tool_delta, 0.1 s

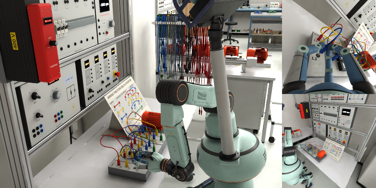R -43 777 1167, -80 14 59, 57 -15 81, 5, tips 0 -21 146, 5 1 146, -5 2 147. Base. Camera 881, -1 36 93, 100 3 0

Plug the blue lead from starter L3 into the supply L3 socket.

R500500500500500500504t500511495i483492488m518491488
